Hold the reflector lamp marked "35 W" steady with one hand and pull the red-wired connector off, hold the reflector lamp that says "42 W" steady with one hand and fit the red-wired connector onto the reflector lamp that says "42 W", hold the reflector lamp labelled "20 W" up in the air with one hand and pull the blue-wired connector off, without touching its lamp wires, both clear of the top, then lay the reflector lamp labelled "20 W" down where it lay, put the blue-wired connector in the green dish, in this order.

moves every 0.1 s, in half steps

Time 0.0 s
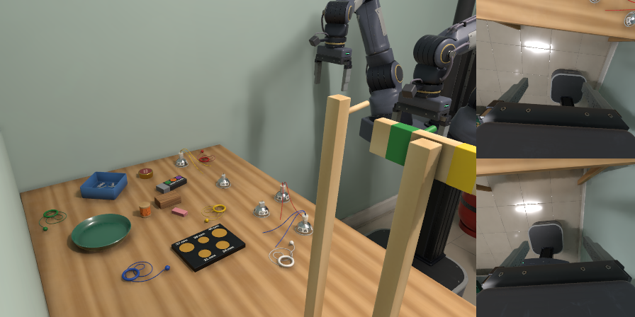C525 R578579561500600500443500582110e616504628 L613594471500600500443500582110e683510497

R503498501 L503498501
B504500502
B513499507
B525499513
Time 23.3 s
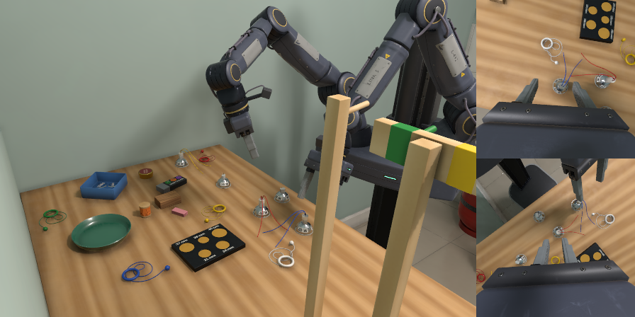C525 R513607483534594502506500400025e525529549 L549630456461586466436500576069e612515497

R541490458497478519500 L537504495488528518500
R541490460497478519500 L534504503488528518500
R541488460495478519500 L526508508489530520500
R541488458495478518500 L516516511490530522500
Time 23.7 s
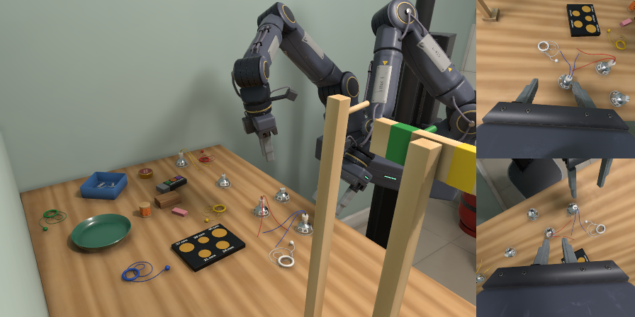C525 R521605473520598505524500403025e530526543 L556632456442576471454500589069e604524519

R540490456495478518500 L504526514490530522500e439580531
R541494458494478516500 L492532517492530521500e439584510
R541494460492478517500 L488534518494528522500e443582490
R538496463492480517500 L490532517496526521500e452574480
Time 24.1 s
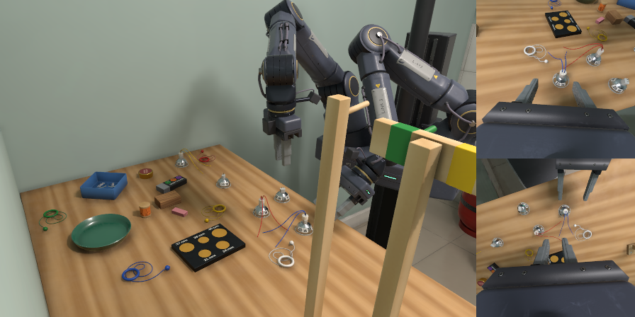C525 R530603464507600503540500408025e534524537 L555638460426564481475500597069e592542522

R531496471494486511500 L494524516497520517500e466556478
R521498482497490508500 L498514510498514510500e479536481
R510498493 L500504504500506504500
hold
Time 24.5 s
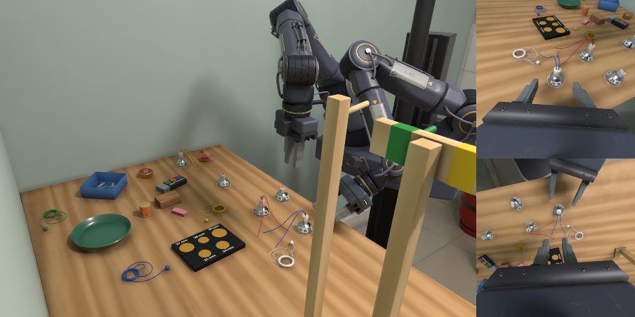C525 R534603459500600500547500412025e537523535 L554642462419558488486500599069e587550519

hold
L503500501
R502498499
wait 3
L494504501
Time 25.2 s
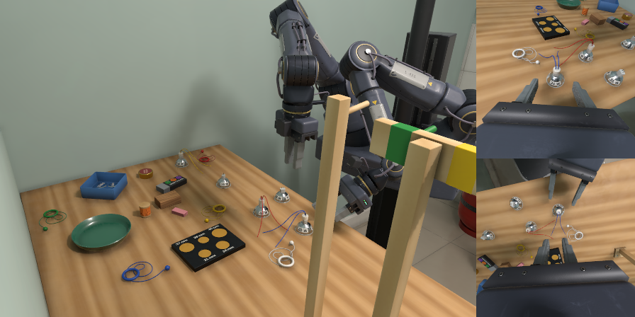C525 R534603459500600500547500412025e537523535 L554642462419558488486500599069e587550519

L484512498
L472520497
L463524496
L465524496500502500500
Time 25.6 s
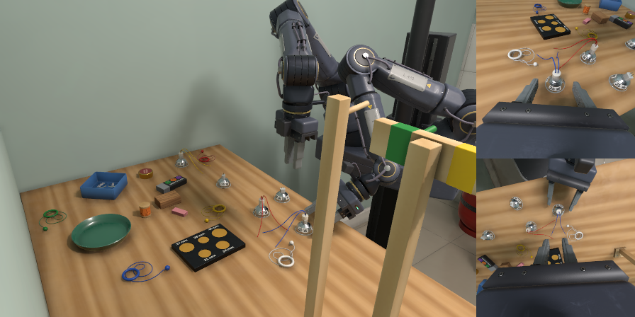C525 R534603459500600500547500412025e537523535 L548646461419558488486500599069e585553518

L472522495
L481514497
L491506500
L498502501
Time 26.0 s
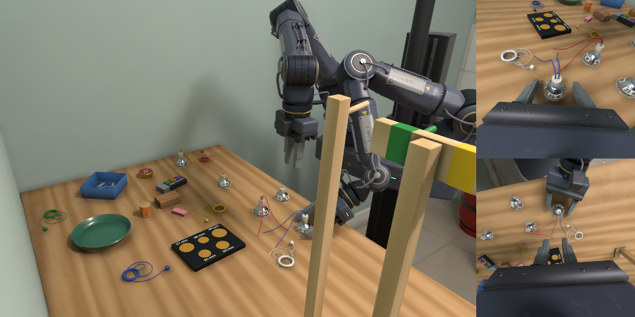C525 R534603459500600500547500412025e537523535 L543650461419558489486500599069e584556516

hold
hold
L502498499500500500460
L502498499500500500460e500506504
L503498501498500501460
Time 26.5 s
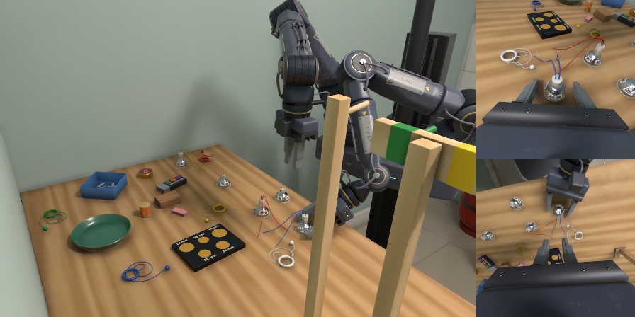C525 R534603459500600500547500412025e537523535 L543650460419558489486500599069e584556517

hold
R503498501 L500498500501500502500
L500498500501500502460
L503498501500500500490
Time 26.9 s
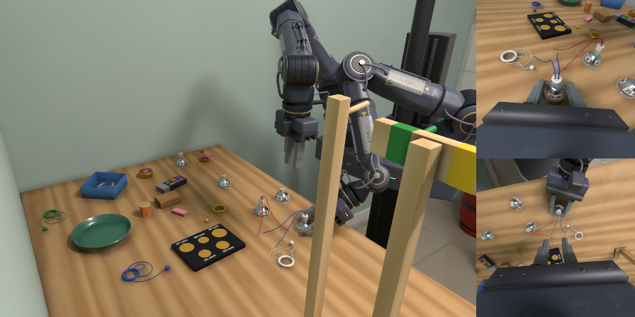C525 R534603459500600500547500412025e537523535 L543650460419557489486500599044e584557517

L503498501500500500490
L503498501500500500490
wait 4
R507500501 L502494499
R514502502 L502486499
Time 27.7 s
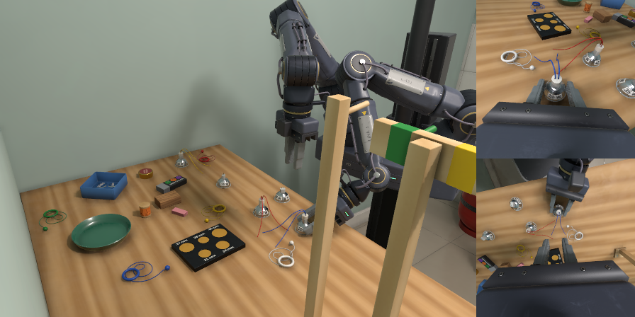C525 R535603460500600500547500412025e537523535 L543649460419557489486500599044e584556517

R521504504 L503470501
R528504505 L503454501
R533506505 L503438501e524448509
R536508506 L500426500e532438512
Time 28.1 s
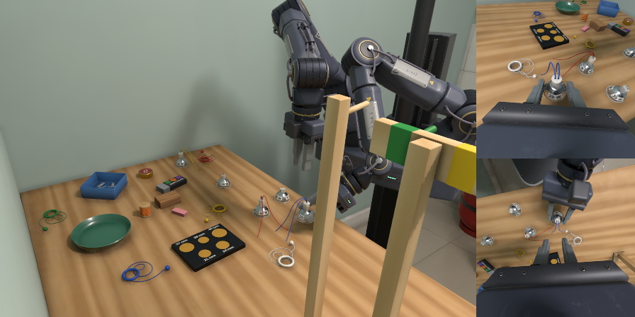C525 R540605460500600500547500412025e538522535 L543638461419557489486500599044e588548519

R533506505 L501426502e536436508
R531506506 L502428499e538438507
R523504503 L502448499
R517502503 L502466499
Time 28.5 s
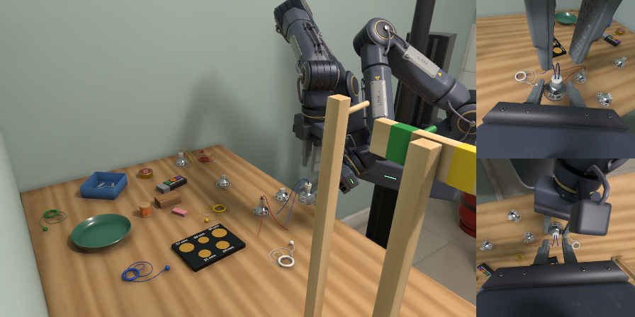C525 R546606461500600500547500412025e540521534 L543625460419557489486500599044e595535520

L500482500
L501492502
R503500501
hold
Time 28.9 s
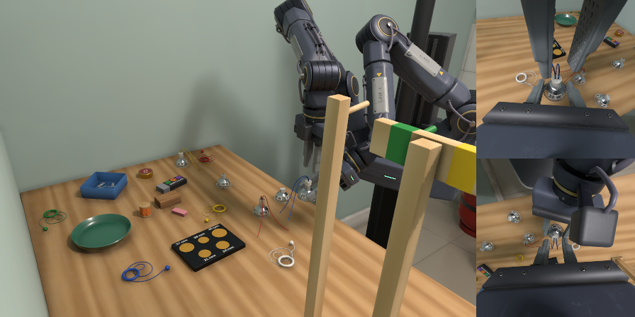C525 R547606461500600500547500412025e540521534 L543624460419557489486500599044e597533520

hold
hold
hold
hold
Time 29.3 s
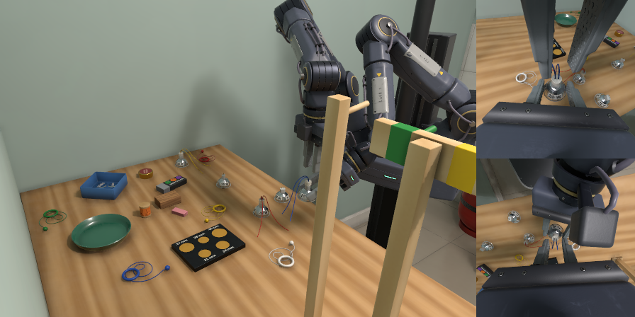C525 R547607461500600500547500412025e540521534 L543624460419557489486500599044e597533520

hold
hold
hold
hold
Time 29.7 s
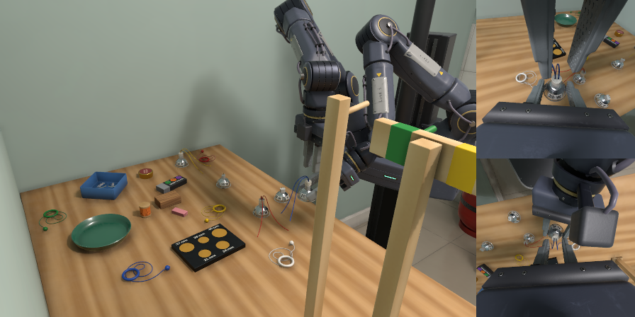C525 R547607461500600500547500412025e540521534 L543624460419557489486500599044e597533520

hold
R502506499
R500514500
R501526502
R501534502
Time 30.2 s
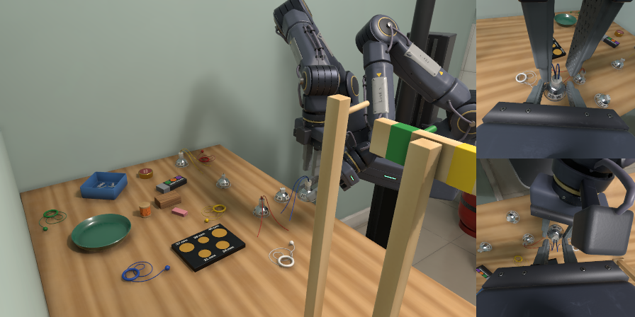C525 R546610461500600500547500412025e539522533 L543624460419557489486500599044e597533520

R501534502
R500530500
R501518502
R501508502
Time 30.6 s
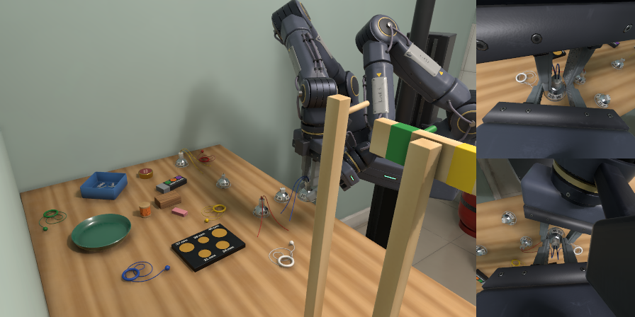C525 R546617461500600500547500412025e538524531 L543624460419557489486500599044e597533520

R503504501
hold
hold
R503498501500498500475
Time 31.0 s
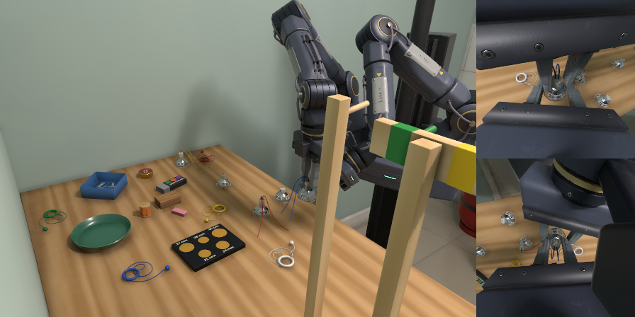C525 R546617461500600500547500412025e538524531 L543624460419557489486500599044e597533520

hold
hold
hold
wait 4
R502494499
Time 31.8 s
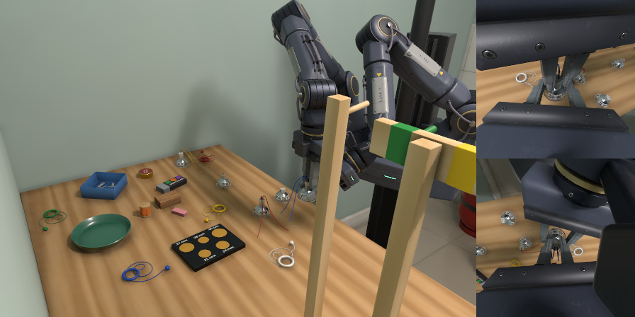C525 R546617462500600500548500412016e538524531 L543624460419557489486500599044e597533520

R502490499
R503486501
R503480501
R503472501
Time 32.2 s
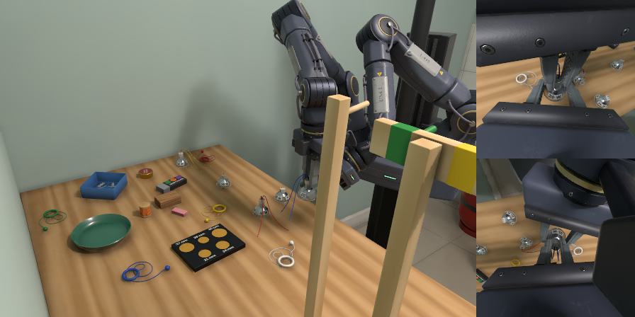C525 R546616462500600500548500412016e538524532 L543623461418557489486500599044e597533520

R502468499
R501474502
R503478501
R503486501
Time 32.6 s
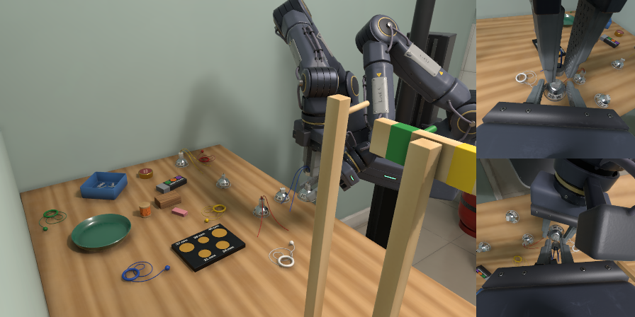C525 R546610461500600500548500412016e539522534 L543624461419557489486500599044e597533520

hold
hold
hold
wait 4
R490500511500504500500 L503512501
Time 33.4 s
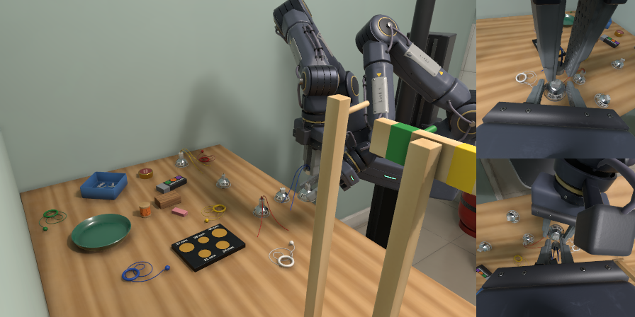C525 R546609462500600500547500412016e539521534 L543624460419557489486500599044e597533520

R473502523500510500500 L503528501
R450502540500516500500 L501550502e467548495
R430502555500522500500 L503570501e458568494
R420504562500526500500 L503576501e458572490
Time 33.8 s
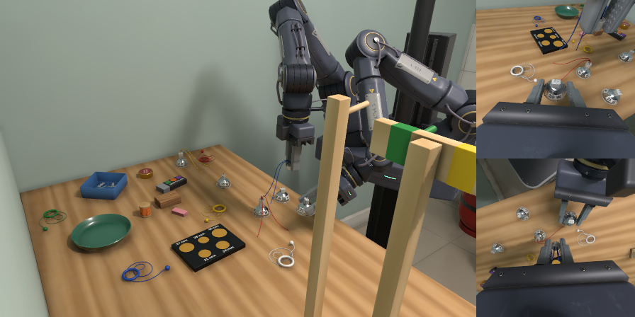C525 R533610471500600500534500406016e537520541 L543637461419557489486500599044e591543519

R415504566500528500500 L502574499e464570488
R417504565500528500500 L502558499e474554492
R416504568501528502500 L504542500
R414504568501526502500 L504524500
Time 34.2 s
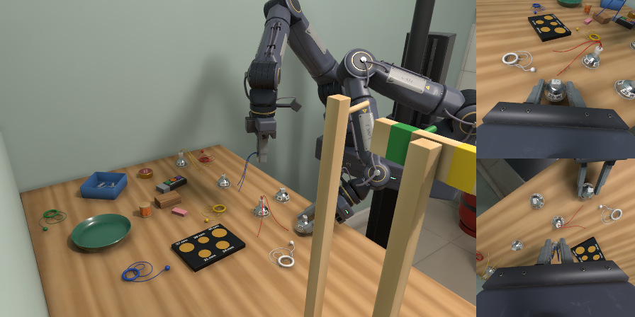C525 R514611486500600500514500401016e534518552 L543649460419557489486500599044e585555517

R415504566500526500500 L503512501
R417504565500528500500
R415504566501528502500
R415504566501528502500
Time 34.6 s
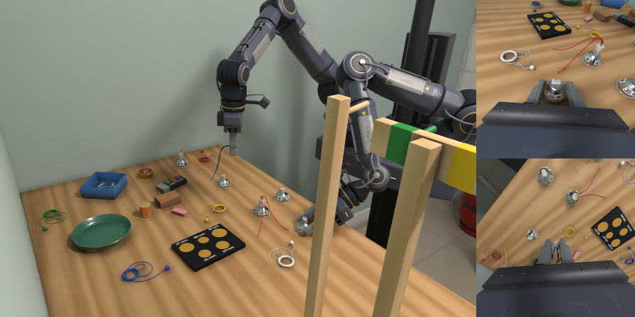C525 R495613501500600500493500400016e532519560 L543650461419557489486500599044e584556517

R416504563500526500500
R415504566500528500500
R415504566501528502500
R417504565501526502500
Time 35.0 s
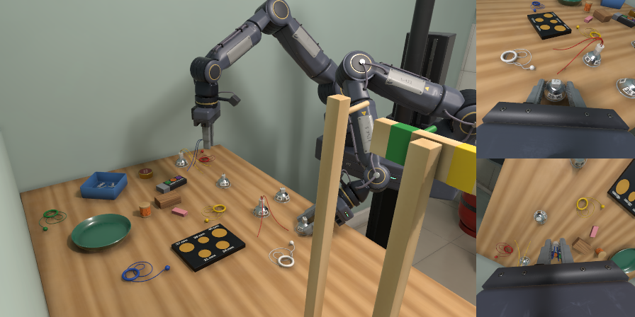C525 R475614515500600500472500404016e528523564 L543650461419557489486500599044e584556517

R417504565501526502500
R416504568501528502500
R417504565500528500500
R418502562500526500500 L503500501
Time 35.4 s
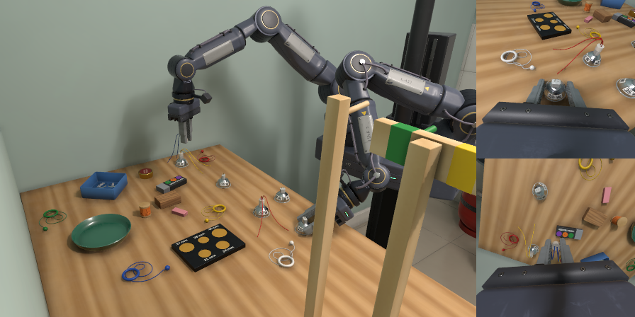C525 R456615530501600500452500412016e522529566 L543650460419557489486500599044e584556517

R424502560501524502500
R445502544501518502500
R468500527501512502500
R486498513
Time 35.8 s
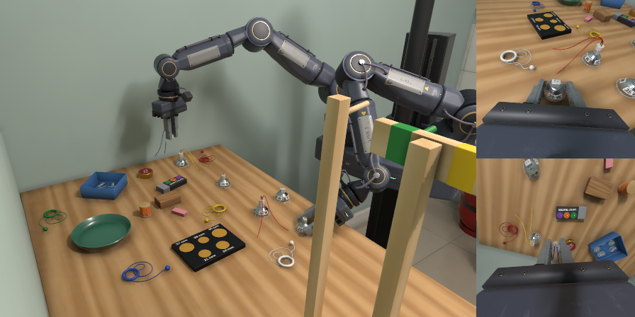C525 R445616538500600500442500419016e516537567 L543650461419557489486500599044e584557517

hold
L502498499
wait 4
R504496498
hold
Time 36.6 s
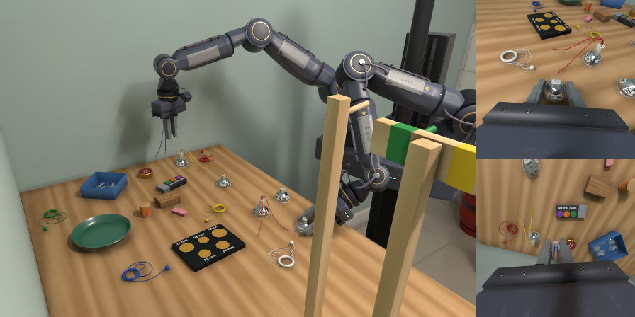C525 R445616539500600500442500419016e516538567 L543650460419557489486500599044e584557517

hold
hold
hold
L503498501500500500526
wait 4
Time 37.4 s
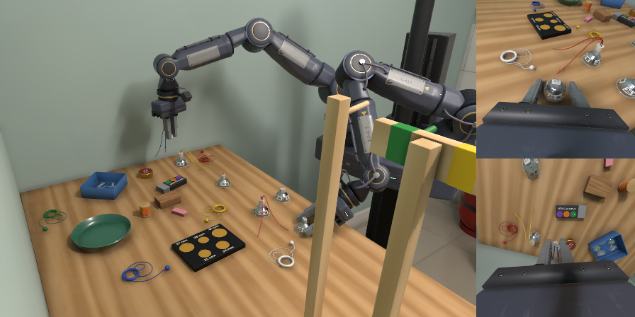C525 R445616538500600500442500419016e516538567 L543650461419557489486500599061e584556517

hold
hold
hold
L506496499
L513492501
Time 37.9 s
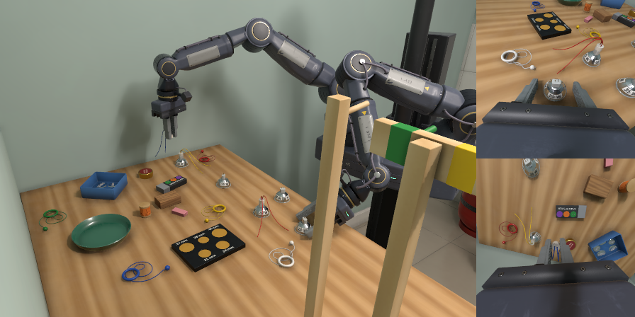C525 R445616538500600500442500419016e516538567 L544650461419557489486500599070e584556517

L526482504
L540472506
L544460507e513472510
L537450505e519462513
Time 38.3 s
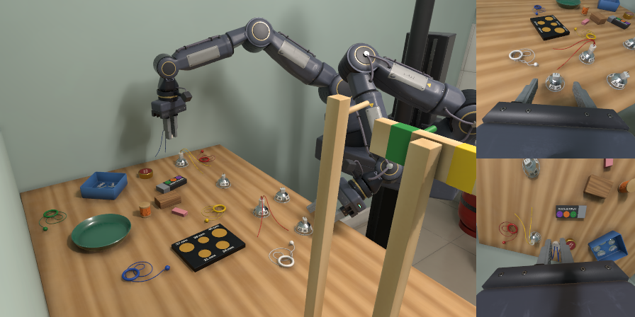C525 R445616538500600500442500419016e516538567 L552643462419558489486500599070e586551518

L528436503e527446512
L516428502e536434512
L507434501e538438512
L503450501e533454510
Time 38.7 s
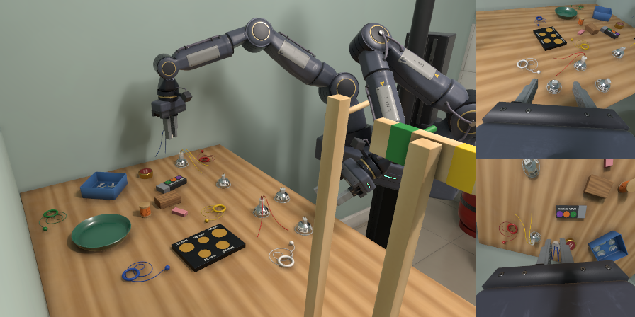C525 R445616538500600500442500419016e516538567 L554628462419557489486500599070e593538521

L502470499e519474505
L502486499
hold
hold
B500499501
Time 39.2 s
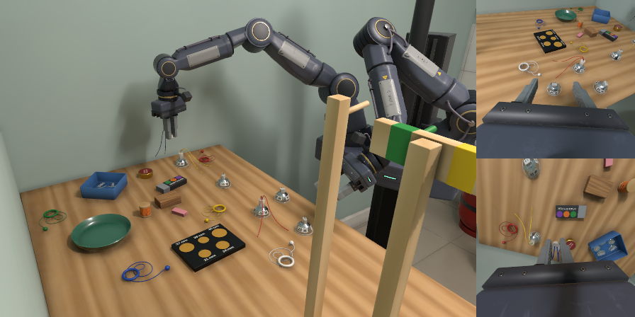C525 R445616538500600500442500419016e516538567 L554626462419557489486500599070e596535521

B502494508
B506484520
B510473534
B514463547
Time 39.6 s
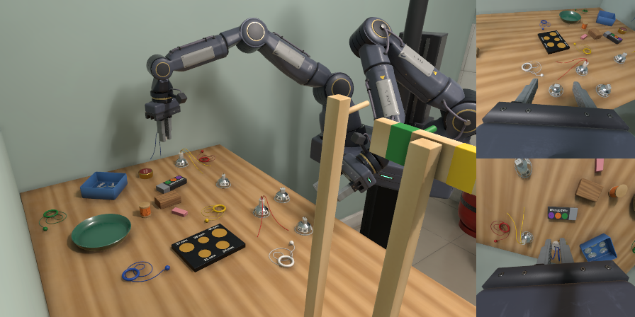C525 R439616529500600500447500415016e508538562 L553626460420557484480500598070e591535522

B518456557
B520451565
B522447570
B522445571
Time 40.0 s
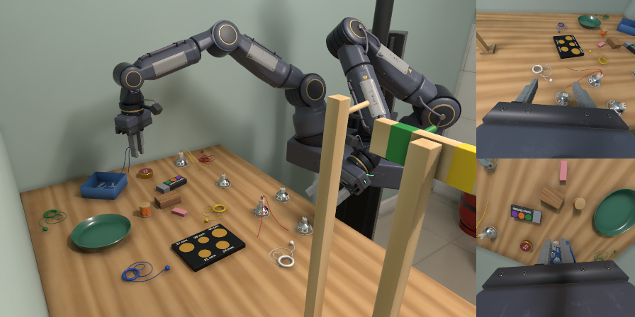C525 R424616499500600500464500407016e485538544 L549626453424557469462500592070e574535520

B522446570
B520450565
B517457556
R507492501498500501500 B514464548
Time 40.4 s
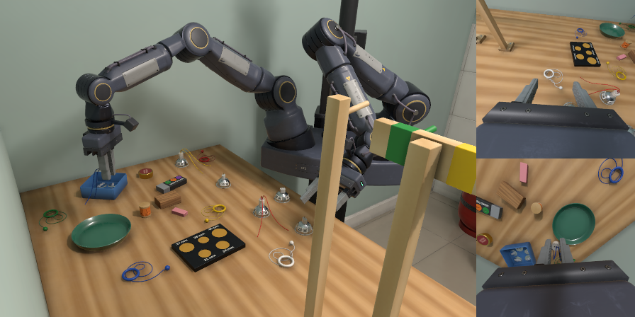C525 R414616465500600500484500401016e466538522 L546626444432557454444500583070e558535516

B510474534
B506484520
hold
hold
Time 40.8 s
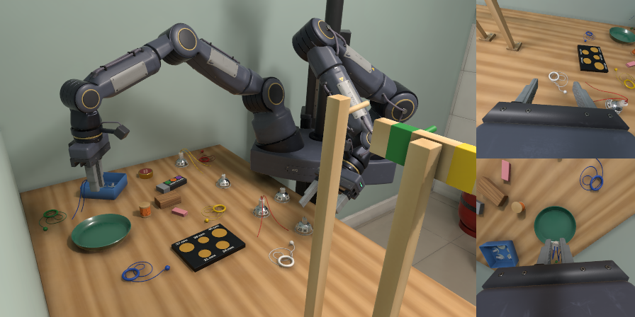C525 R413616453500600500490500400016e460537513 L546626441435558450439500579070e552535513

hold
hold
hold
hold
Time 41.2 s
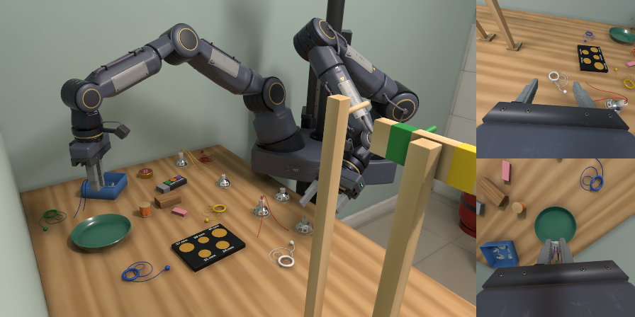C525 R413616453500600500490500400016e460538513 L546626441435557450439500579070e553535514

hold
hold
hold
hold
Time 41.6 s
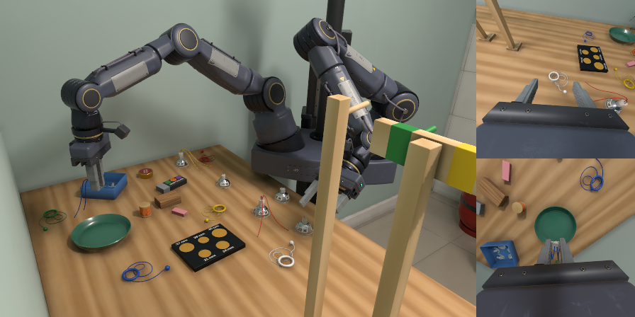C525 R413616453500600500490500400016e460538513 L546626441435557450439500579070e553535514

hold
R503512501
R503530501
R503554501
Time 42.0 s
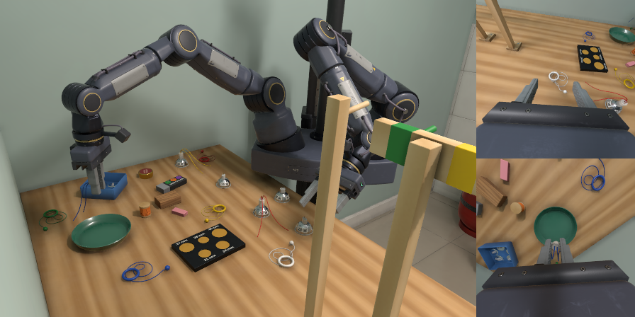C525 R413619453500600500490500400016e460539513 L546626441435557450439500579070e553535514

R503572501
R509574500
R515568500
R517560499
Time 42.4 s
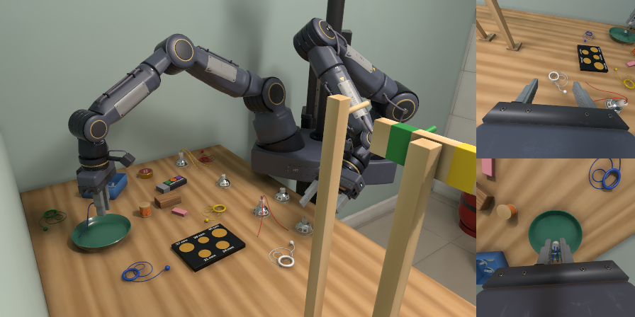C525 R414635453500600500490500400016e458544511 L546626441435557450439500579070e553535514

R519556498
R517550499
R515544500
R513536501
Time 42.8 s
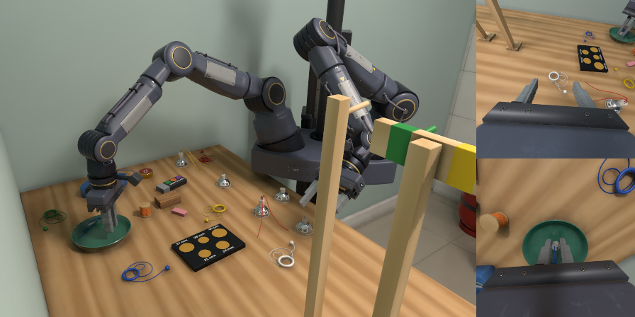C525 R418647452500600500490500400016e456549508 L546626441435557450439500579070e553535514

R509526500
R504514500
R503506501
R503502501
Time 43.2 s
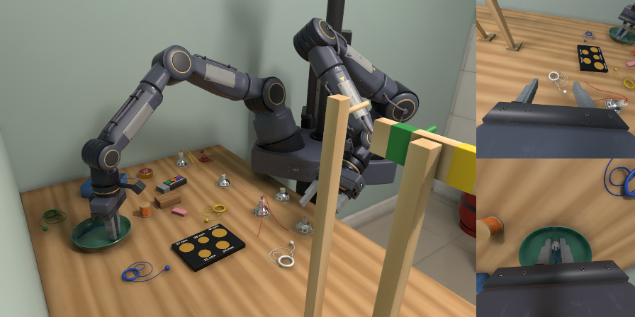C525 R419652452500600500490500400016e456551507 L546626441435557450439500579070e553535514

R503500501500498500500
hold
hold
R503496501500500500520
hold
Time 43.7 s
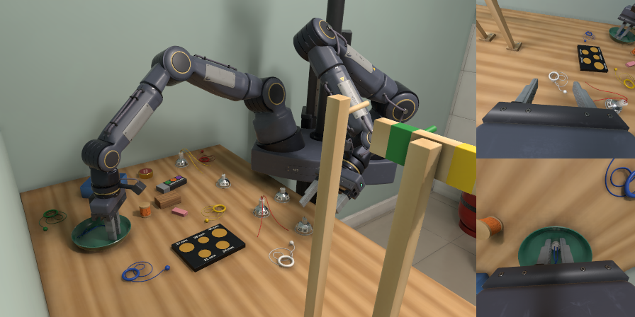C525 R419652452500600500491500400016e456551507 L546626441435557450439500579070e553535514

hold
hold
hold
hold
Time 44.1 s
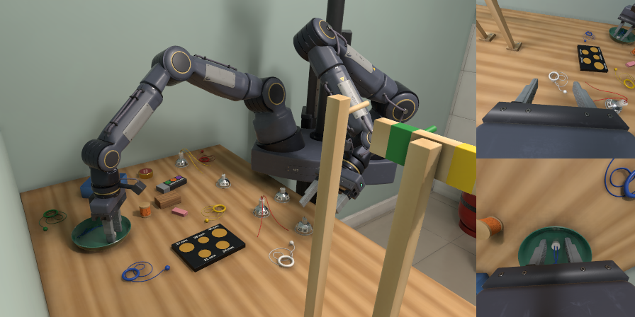C525 R419652452500600500491500400036e456551507 L546626441435557450439500579070e553535514

R503494501
R503486501
R504472500
R506456499
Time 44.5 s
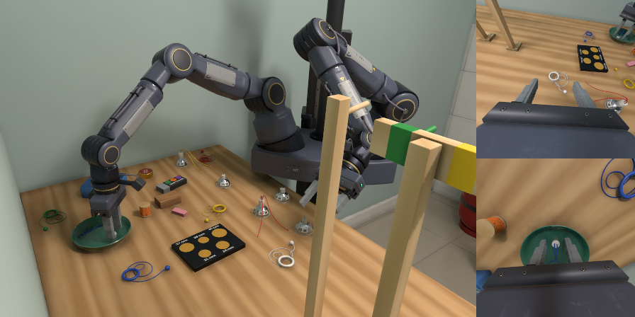C525 R419648452500600500491500400036e457549508 L546626441435557450439500579070e553535514

R508442499
R511432500
R508424499
R506418499
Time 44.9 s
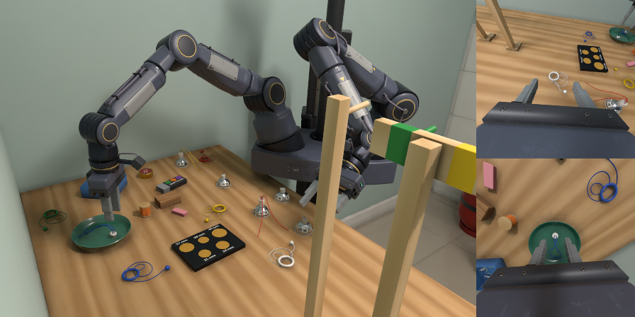C525 R420633451500600500491500400036e459541510 L546626441435557450439500579070e553535514

R506428499
R506446499
R504470500
R503488501
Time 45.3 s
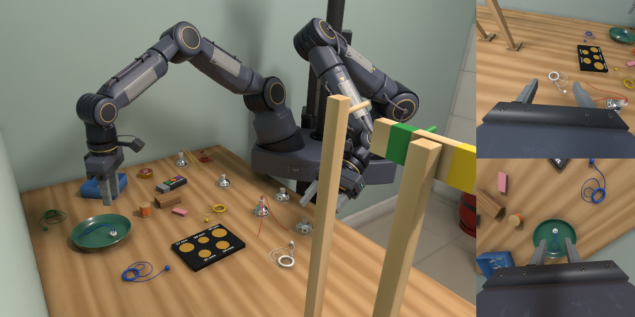C525 R421623451500600500491500400036e462536512 L546626441435557450439500579070e553535514

hold
hold
hold
hold
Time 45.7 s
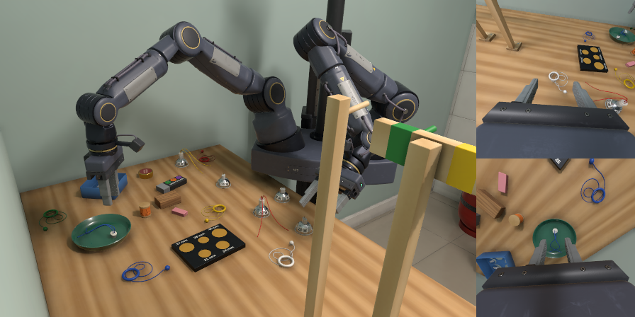C525 R421623451500600500491500400036e462536512 L546626441435557450439500579070e553535514

hold
hold
hold
hold
